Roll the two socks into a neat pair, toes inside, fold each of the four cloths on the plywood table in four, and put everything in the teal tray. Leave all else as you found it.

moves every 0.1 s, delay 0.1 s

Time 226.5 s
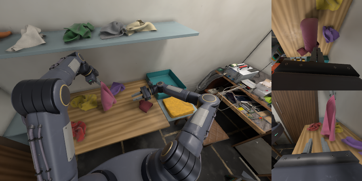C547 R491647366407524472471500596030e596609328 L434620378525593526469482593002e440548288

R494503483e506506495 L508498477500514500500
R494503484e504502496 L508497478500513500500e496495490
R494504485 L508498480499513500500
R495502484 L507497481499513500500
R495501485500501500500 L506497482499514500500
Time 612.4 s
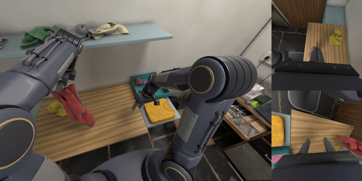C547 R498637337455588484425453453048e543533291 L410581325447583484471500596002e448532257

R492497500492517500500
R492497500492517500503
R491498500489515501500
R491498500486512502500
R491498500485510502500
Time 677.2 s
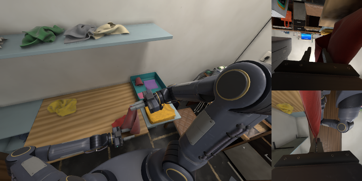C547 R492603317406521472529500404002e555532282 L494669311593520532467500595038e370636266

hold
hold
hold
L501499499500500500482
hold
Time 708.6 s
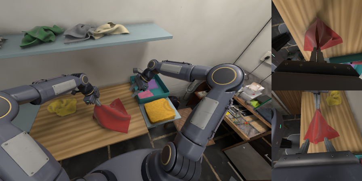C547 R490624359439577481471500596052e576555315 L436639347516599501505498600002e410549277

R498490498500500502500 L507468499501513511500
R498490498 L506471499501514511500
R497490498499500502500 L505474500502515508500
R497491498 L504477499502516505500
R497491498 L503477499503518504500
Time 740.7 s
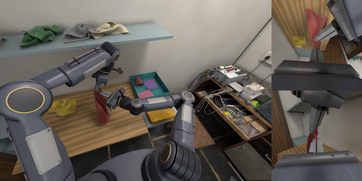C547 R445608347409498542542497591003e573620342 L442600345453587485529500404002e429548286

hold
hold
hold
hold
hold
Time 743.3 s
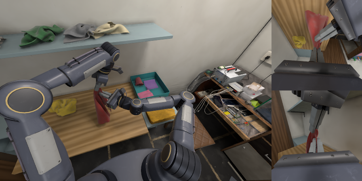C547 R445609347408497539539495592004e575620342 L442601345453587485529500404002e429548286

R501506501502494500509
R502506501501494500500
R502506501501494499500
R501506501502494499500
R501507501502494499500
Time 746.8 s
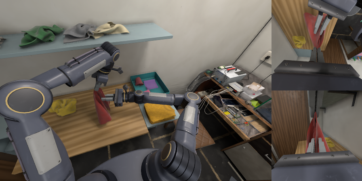C547 R444620346400499495495495600013e580619339 L442600345453587485530500404002e429548286

R498502499
R498502499
R499502499
hold
hold
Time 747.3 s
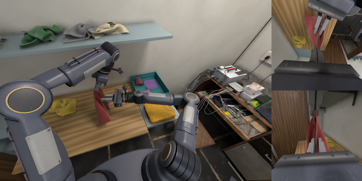C547 R444622346400499495495495600013e580620339 L442600345453587485530500404002e429548286

hold
hold
hold
hold
hold
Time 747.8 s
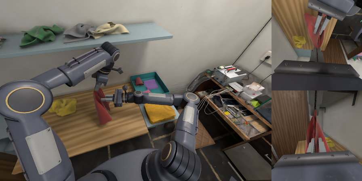C547 R444622346400499495495495600013e580620339 L442600345453587485530500404002e429548286

hold
hold
hold
hold
hold
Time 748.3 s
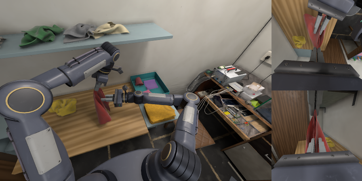C547 R444622346400499495495495600013e580620339 L442600345453587485530500404002e429548286

hold
hold
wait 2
R500499501
R500499503
R500499503
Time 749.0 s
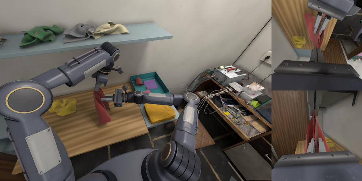C547 R444622347400499495495495600013e580620339 L442600345453587485530500404002e429548286

R501499503
R502500502
R503500501
R504500500
R505499500
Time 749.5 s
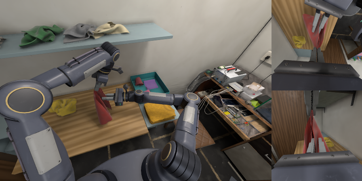C547 R445622349400499495495495600013e580619339 L442600345453587485530500404002e429548286

R505499501
R505499501
R504499500
hold
hold
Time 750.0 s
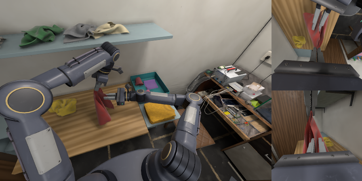C547 R447622349400499495495495600013e582619338 L442600345453587485530500404002e429548286

hold
hold
hold
hold
hold
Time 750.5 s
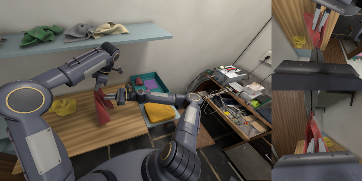C547 R447622349400499495495495600013e583619338 L442600345453587485530500404002e429548286

hold
hold
hold
hold
hold
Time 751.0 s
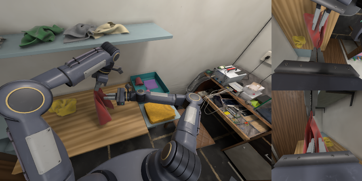C547 R447622349400499495495495600013e582619338 L442600345453587485530500404002e429548286

hold
hold
hold
hold
hold
hold
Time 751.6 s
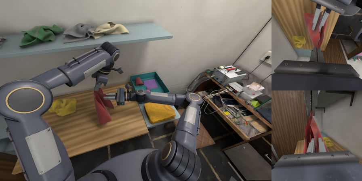C547 R447622349400499495495495600013e582619338 L442600345453587485530500404002e429548286

hold
hold
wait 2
R501500500
R503500502
R503500503
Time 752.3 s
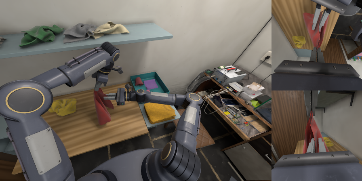C547 R448622350400499495495495600013e583619337 L442600345453587485530500404002e429548286

R503499502
R503499502
R504499503
R504500503
R503500502
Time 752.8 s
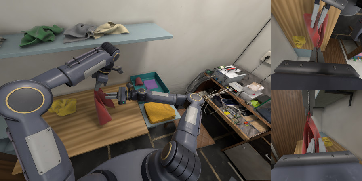C547 R450622352400499495495495600013e584618337 L442600345453587485530500404002e429548286

R502499501
hold
hold
hold
hold
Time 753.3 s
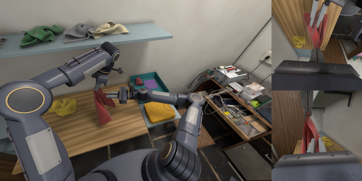C547 R450622353400499495495495600013e585618336 L442600345453587485530500404002e429548286

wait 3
R501500496
R503501494
R504501493
R504500492
R503500492
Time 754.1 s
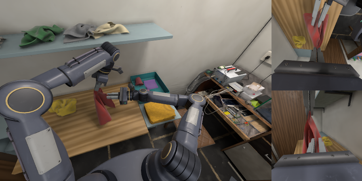C547 R452622351400499495495495600013e587619335 L442600345453587485530500404002e429548286

R504501493
R504501492
R503500493
R502500495
hold
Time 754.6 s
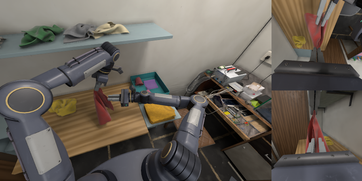C547 R454623348400499495495495600013e588619334 L442600345453587485530500404002e429548286

hold
R499499499
hold
hold
hold
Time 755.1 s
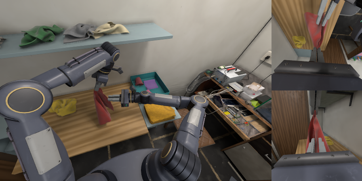C547 R454623347400499495495495600013e589619334 L442600345453587485530500404002e429548286

hold
hold
hold
hold
hold
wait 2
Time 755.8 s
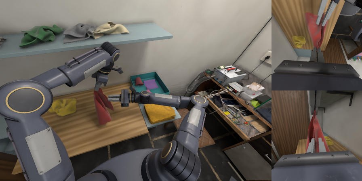C547 R454623347400499495495495600013e589619334 L442600345453587485530500404002e429548286

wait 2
R497499498
R495499497
R494500497
R494500496
R494499496
R494499496
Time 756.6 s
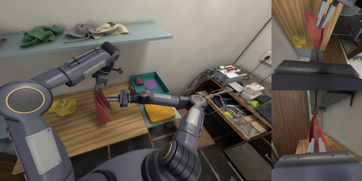C547 R452623347400499495495495600013e587620335 L442600345453587485530500404002e429548286

R494499497
R494499497
R494499497
R494499497
hold
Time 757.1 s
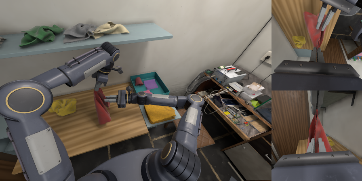C547 R449623345400499495495495600013e585620336 L442600345453587485530500404002e429548286

hold
hold
hold
hold
R517504497500500500518 L498499499501496497500e501498498
R533508495500500500520 L498498498502492495500
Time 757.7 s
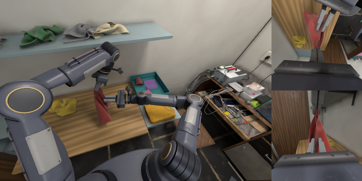C547 R449623345400499495495495600013e584620337 L442600345453587485530500405002e429548286

R531508495500502499500 L499498497503489495500
R519507495499503497512 L498499497503487495500
R510506495498503497500 L496499498503486495500
R509506496498504497500 L497499497503486495500
R508505496499504496500 L498499496503486496500
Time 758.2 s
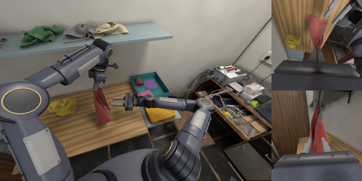C547 R461628343400503500500498600034e596619328 L441600344467592480552501415002e427547285

R507504496499504496504 L498498495503485496500
R505504497499504496500 L498498496503486496500
R504504497499504496500 L498499496503486496500
R503504496498504497500 L499500496503486495500
R502503496498504497500 L499499496504486495500
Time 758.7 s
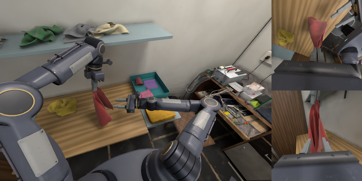C547 R464630342401509507507499600038e599615326 L440600343478595478571500430002e425547283

R501503496499504497500 L499498496504485497500
R501503496500503498503 L498499496503484498500
R501504496500503498500 L499499497503483498500
R500503497500503498500 L499499497504483498500
R500503496500502498500 L499499497504484499500
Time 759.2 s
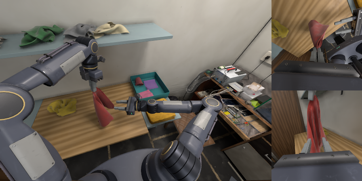C547 R465632341402514513513500599040e600614325 L440599342489597480588500453002e422545279

R500503496500502498500 L498499496503483499500
R500503497500503498500 L499499497503483499500
R500503497500503498500 L499499497504484498500
R500502496500503498500 L499499497504484498500
R500502497500503498500 L499498497504484499500
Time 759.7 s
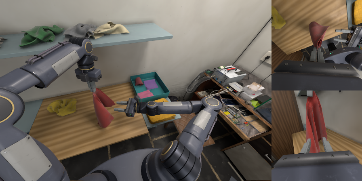C547 R465634339403517518519500598041e599613326 L439599341498599485599500485002e420542274

L500499498502491499500
hold
L499500499500499500500
L500499498
L500499498
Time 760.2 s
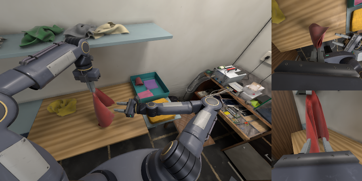C547 R465634339404518520520500598041e599613326 L439599341499599486600500494002e420542272

hold
hold
hold
hold
hold
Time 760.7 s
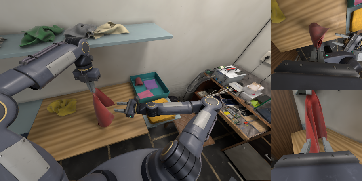C547 R465634339404518520520500598041e599613326 L439599341499599486600500494002e420542272

hold
hold
hold
hold
hold
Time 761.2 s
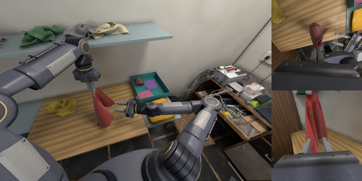C547 R465634339404518520520500598041e599613326 L439599341499599486600500494002e420542272

hold
hold
hold
hold
hold
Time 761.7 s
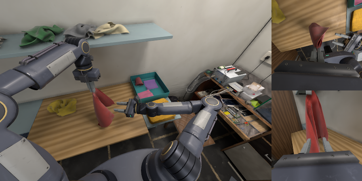C547 R465634339404518520520500598041e599613326 L439599341499599486600500494002e420542272

hold
hold
hold
hold
hold
hold
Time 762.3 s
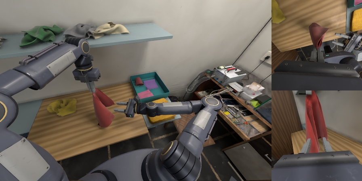C547 R465634339404518520520500598041e599613326 L439599341499599486600500494002e420542272

hold
hold
hold
hold
L499499501504497500500
L498499503509494501500
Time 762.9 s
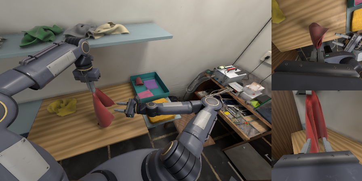C547 R465634339404518520520500598041e599613326 L439599341499599488600500495002e420541272

R500499498 L498500504511492501500
L498500504511492501500
L498499505510493501500
L498499505510493501500
L498499504511492501500
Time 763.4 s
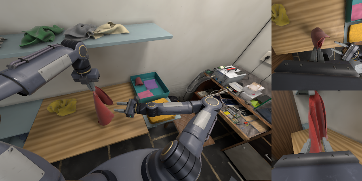C547 R465634339404518520520500598041e599613326 L438599344498600505600502507002e419539265

L498500504511492501500
L498499504511492501500
L498500505510492501500
L498500504510492501500
L499499504510493500500
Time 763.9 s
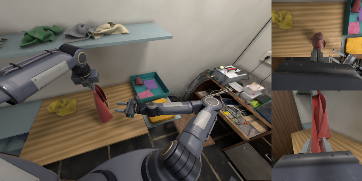C547 R465634339404518520520500598041e599613326 L437600347494597523597501522002e419536258

L499499502507496500500
hold
hold
hold
hold
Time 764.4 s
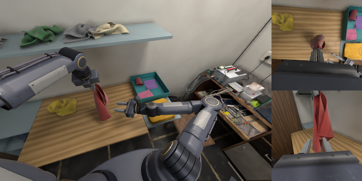C547 R465634339404518520520500598041e599613326 L437600348492595531596499527002e419535255

hold
hold
hold
hold
hold
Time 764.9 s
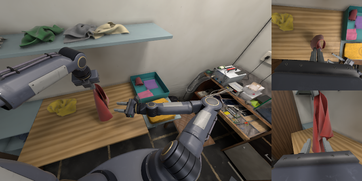C547 R465634339404518520520500598041e599613326 L437600348492595530596499527002e419535255

hold
hold
hold
hold
hold
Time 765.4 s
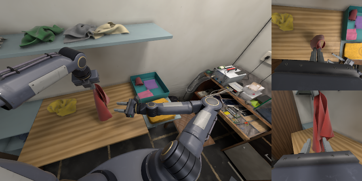C547 R465634339404518520520500598041e599613326 L437600348492595530596499527002e419535255

hold
hold
hold
hold
hold
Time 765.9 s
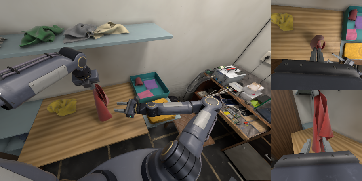C547 R465634339404518520520500598041e599613326 L437600348492595530596499527002e419535255

hold
hold
hold
hold
hold
